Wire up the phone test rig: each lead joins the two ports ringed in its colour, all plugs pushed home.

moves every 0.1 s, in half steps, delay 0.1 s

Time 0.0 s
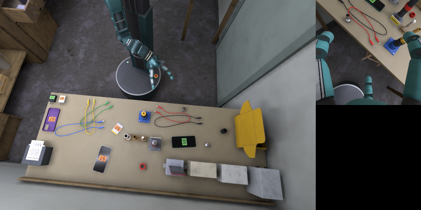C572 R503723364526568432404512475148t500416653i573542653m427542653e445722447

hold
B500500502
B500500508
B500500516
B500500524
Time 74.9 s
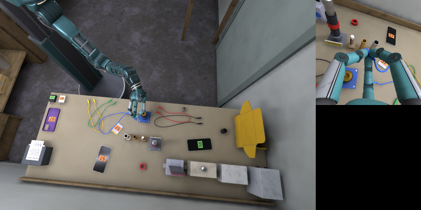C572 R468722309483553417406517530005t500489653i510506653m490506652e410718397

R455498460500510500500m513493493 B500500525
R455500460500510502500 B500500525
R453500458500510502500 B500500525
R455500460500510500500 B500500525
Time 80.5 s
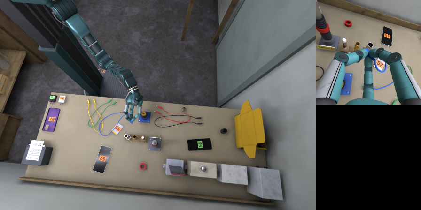C572 R462722304479553418407516534005t500489653i510506652m491505652e417724400

R472500503m515492491 B514500500
R472500503 B514500500
R472500503 B515500500
R470500503t500499499 B515500500
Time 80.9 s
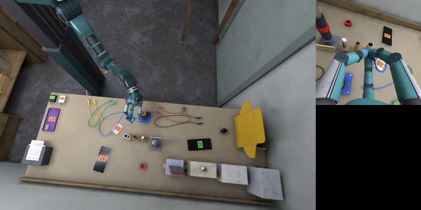C572 R462722304479553418407516534005t500489653i509505652m491505652e419727400

R470500503 B515500500
R470500503m515491492 B515500500
R468500503 B516500500
R466500505t500501501 B517500500
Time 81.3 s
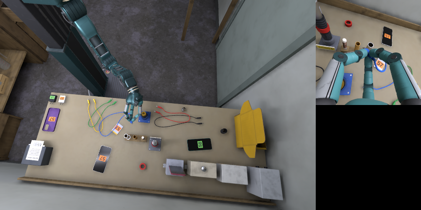C572 R462722304479553418407516534006t500489652i509505652m490506652e422729401

R468498505 B517500500
R468500503 B517500500
R466500503 B516500500
R464500503 B517500500
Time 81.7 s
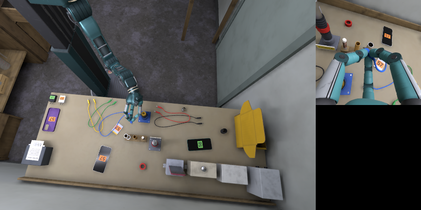C572 R462722304479553418407516534005t500489653i510506652m491505653e425731402

R464500505i486492492 B517500500
R466500503 B517500500
R466500503 B517500500
R464500505m515492491 B518500500
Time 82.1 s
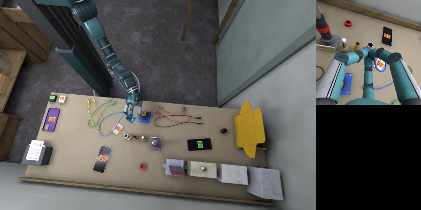C572 R462722304479553418407516534005t500489653i510506653m491505653e428733403

R464500505 B518500500
R466500503 B518500500
R466500503m514492490 B518500500
R464500503i485491491 B518500500
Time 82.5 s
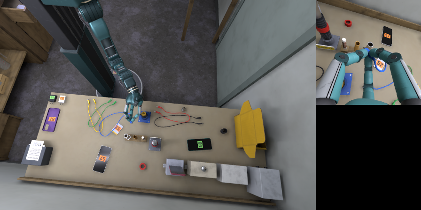C572 R462722304479553418407516534005t500489653i510506653m491505653e432734404

R464500505 B518500500
R464498505 B518500500
R464500503 B518500500
R464500503 B518500499
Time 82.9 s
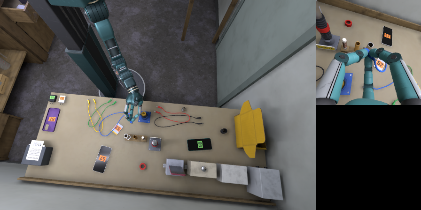C572 R462722304479553418407516534005t500489653i510506653m491505652e436735405

R466500505t500500499 B517500499
R466500505m515492491 B517500500
R464500503 B517500500
R464500503 B517500500
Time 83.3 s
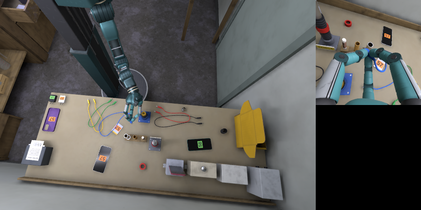C572 R462722304479553418407516534005t500489652i510506653m491505652e440736405

R468500503m515492492 B517500500
R468500505t500500501 B517500500
R466500505 B517500500
R468500503 B516500500
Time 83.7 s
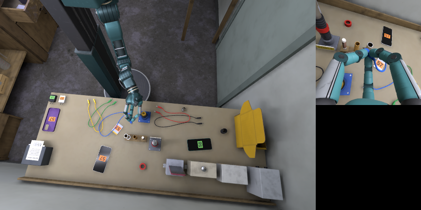C572 R462722304479553418407516534005t500489652i509505653m490506653e445737406

R468500503 B516500500
R468498503 B516500500
R470500503 B516500500
R472500503 B515500500
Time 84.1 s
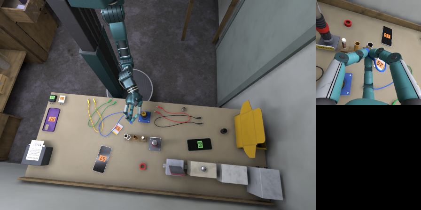C572 R461722304479553418407516534005t500489653i509505653m490506653e449738407

R470500505 B514500500
R470500505 B514500500
R472500503m515491491 B514500500
R474500503 B514500500
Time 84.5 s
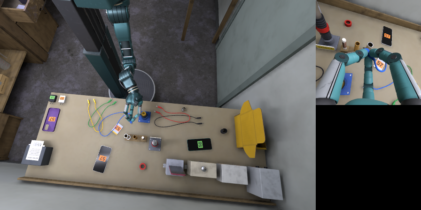C572 R461722304479553418407516534005t500489653i509505653m490506653e454738407

R474500503 B513500500
R474500503i485491491 B513500500
R476498503 B512500500
R476498503i485491490 B511500500
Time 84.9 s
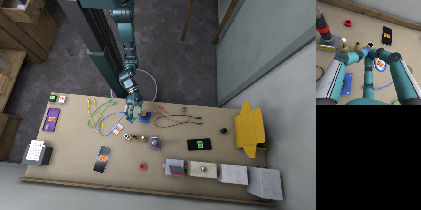C572 R462722304479553418407516534005t500489653i509505653m490505653e458738407

R478500503 B511500500
R478500503 B511500500
R480500503m515491490 B510500500
R482500503 B510500500
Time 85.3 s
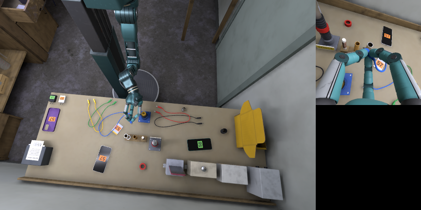C572 R462722304479553418407516534005t500489653i509505652m490506653e461738407

R482500503 B509500500
R482500503 B509500500
R484500501 B508500500
R486500500t500500499 B507500500
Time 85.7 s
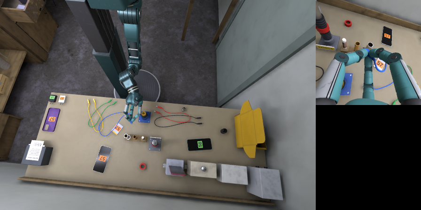C572 R462722304479553418407516534005t500489653i509505652m491505652e464738406

R486500500 B506500500
R486500502 B506500500
R488500502 B506500500
R492500502 B505500500
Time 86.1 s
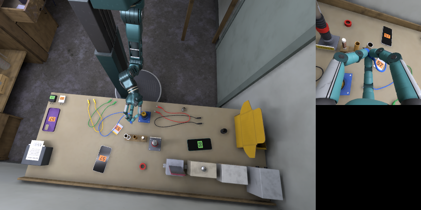C572 R461722304479553418407516534005t500489652i509505652m491505652e466738406

R492500500 B505500500
R492498500 B504500500
R492498500 B503500500
B502500500
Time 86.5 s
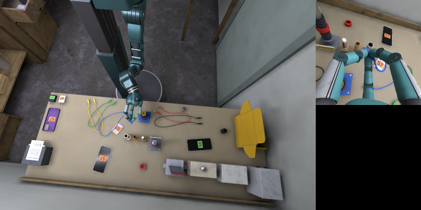C572 R462722303479553418408516534005t500489652i509505652m491505652e467738406

R496500502 B502500500
hold
hold
hold
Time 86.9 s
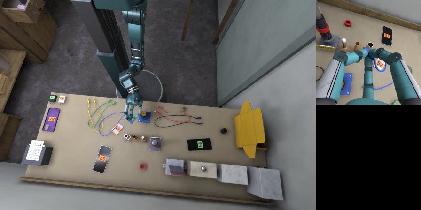C572 R462722304479553418408516534005t500489652i509505652m491505652e468738406

hold
B504500500
Rt500500501 B514500500
B526500500
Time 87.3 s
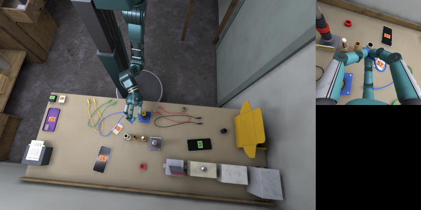C572 R462722304479553418408516534005t500489652i509505652m491505652e468738406

B538500500
B549500500
B557500500
B562500499
